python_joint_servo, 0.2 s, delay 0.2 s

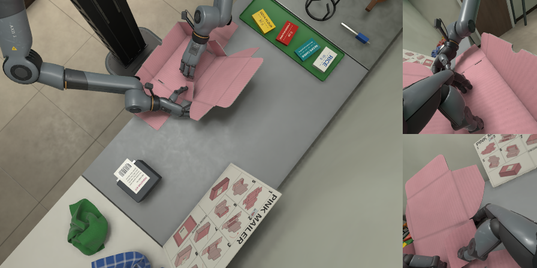R joints 13 46 -54 90 33 4 88, 556 -106 44, 11 90 -41, 98 -16 -9, 66, tips 17 10 125, 27 88 128, 6 97 125, -17 95 121. L joints 61 45 -99 84 -70 19 130, 459 3 18, 2 -1 -100, -22 98 -1, 69, tips 17 -3 123, 27 -88 125, 6 -89 124, -16 -90 121. Torso joints 805. Base. Camera 767 -299 1011, -8 11 -99, 76 64 1
right.servo_j([0.231, 0.800, -0.935, 1.562, 0.571, 0.068, 1.529])
right.gripper.move(0.066)
right.move_thumb(0.017, 0.010, 0.125)
right.move_index(0.027, 0.088, 0.128)
right.move_middle(0.006, 0.097, 0.125)
right.move_ring(-0.017, 0.095, 0.121)
left.servo_j([1.065, 0.787, -1.723, 1.471, -1.221, 0.325, 2.275])
left.gripper.move(0.069)
left.move_thumb(0.017, -0.003, 0.123)
left.move_index(0.027, -0.088, 0.125)
left.move_middle(0.006, -0.089, 0.124)
left.move_ring(-0.016, -0.090, 0.121)
torso.move(0.805)
base.move(0.000, 0.000, 0.000)

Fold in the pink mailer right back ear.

right.servo_j([0.248, 0.774, -0.933, 1.549, 0.567, 0.051, 1.523])
right.gripper.move(0.070)
right.move_thumb(0.017, 0.008, 0.124)
right.move_index(0.028, 0.092, 0.125)
right.move_middle(0.006, 0.095, 0.125)
right.move_ring(-0.017, 0.092, 0.121)
left.servo_j([1.051, 0.774, -1.725, 1.451, -1.220, 0.329, 2.262])
left.gripper.move(0.068)
left.move_thumb(0.017, -0.005, 0.124)
left.move_index(0.027, -0.089, 0.125)
